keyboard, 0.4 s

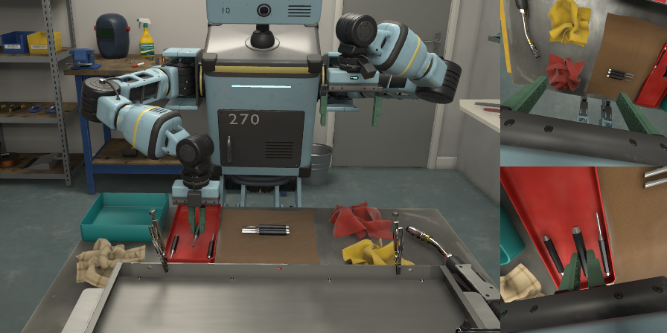R -125 603 1123, 0 100 -1, 100 0 -4, 12. L 236 329 1151, 0 100 0, -100 0 3, 110. Base. Camera 659, 0 36 93, 100 -1 0

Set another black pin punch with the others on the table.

R> d11 r3 w6 e6 x12
